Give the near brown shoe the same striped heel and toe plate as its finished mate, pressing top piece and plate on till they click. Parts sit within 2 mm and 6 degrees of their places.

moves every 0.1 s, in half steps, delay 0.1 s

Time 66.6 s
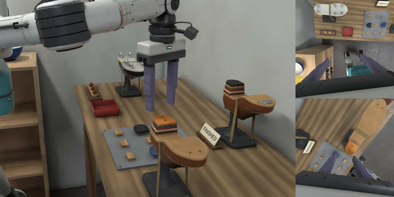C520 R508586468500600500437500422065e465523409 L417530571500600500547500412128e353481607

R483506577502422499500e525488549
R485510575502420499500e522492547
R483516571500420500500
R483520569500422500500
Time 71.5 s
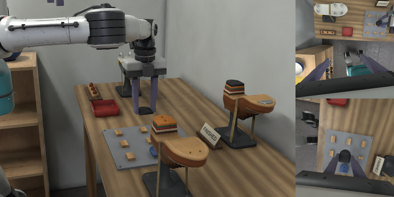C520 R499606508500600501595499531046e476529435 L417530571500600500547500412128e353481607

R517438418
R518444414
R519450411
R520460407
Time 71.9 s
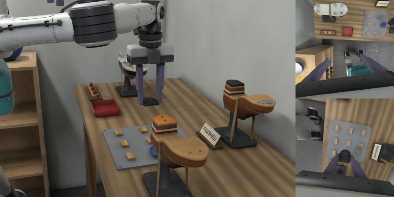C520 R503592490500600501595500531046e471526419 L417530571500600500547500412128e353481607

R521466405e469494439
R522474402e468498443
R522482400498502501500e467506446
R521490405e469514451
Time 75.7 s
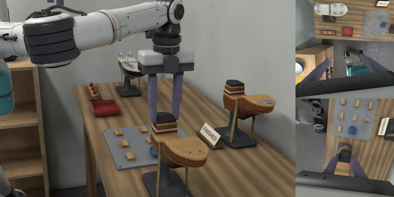C520 R511590452500600500595500530048e459530399 L417530571500600500547500412128e353480607

R500500500500500500514
hold
hold
hold
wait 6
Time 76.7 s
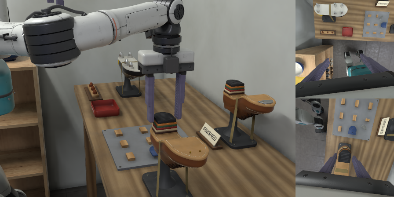C520 R511590452500600500595500530062e459530399 L417530571500600500547500412128e353481607

R501494502
R502480506500498500500
R508472525500492500477
R520476561500478500500
R528486592500464500500
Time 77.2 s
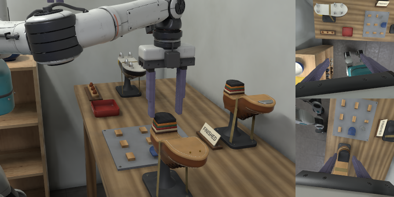C520 R513586456500600500594500534062e463527404 L417530571500600500547500412128e353481607

R532496609500456500500
R533508613500452500500
R535528611499448498500
R531552601501444497500
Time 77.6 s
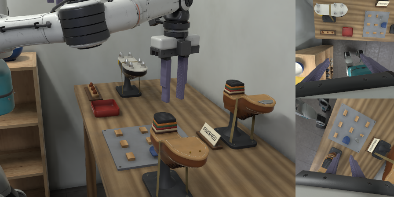C520 R520586480499600500577501564039e474526426 L417530571500600500547500412128e353480607

R526576586501444497500
R522594566501446497500
R516608547502448499500e510542549
R513614532502454499500
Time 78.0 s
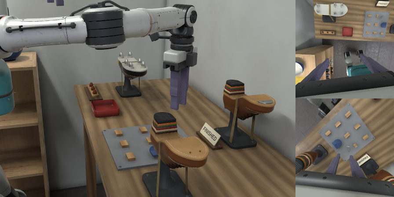C520 R525603498499600500544501590039e478534442 L417530571500600500547500412128e353481607

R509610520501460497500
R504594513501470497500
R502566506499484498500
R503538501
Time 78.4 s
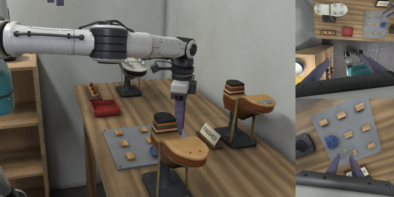C520 R526626502499600500518500598039e478543448 L417530571500600500547500412128e353481607

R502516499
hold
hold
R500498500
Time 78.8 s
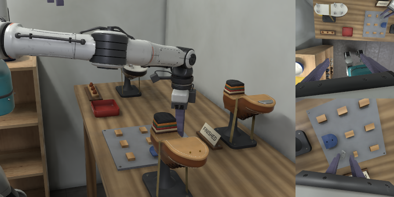C520 R527629502500600500517500598039e478544448 L417530571500600500547500412128e353481607

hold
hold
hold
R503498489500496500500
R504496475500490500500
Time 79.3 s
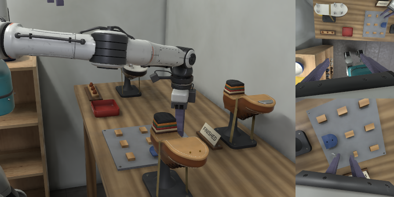C520 R527629502500600500517500599039e478544447 L417530571500600500547500412128e353481607

R509498457500480500500
R511500446500474500500
R510502453500478500500
R507504470500486500500
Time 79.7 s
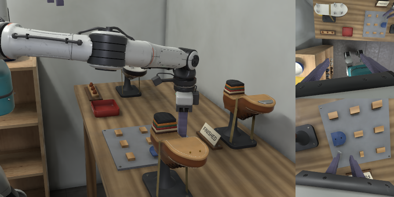C520 R529628492500600500502500600039e477544439 L417530571500600500547500412128e353481607

R504502486500494500500
hold
R500500500
hold
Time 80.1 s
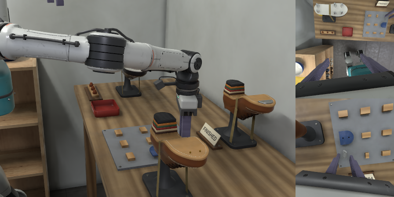C520 R529629489500600500498500600039e477544438 L417530571500600500547500412128e353481607

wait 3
R500506500500502500500
R500510500500504500500
R498518501500506500500
R498522501500508500500
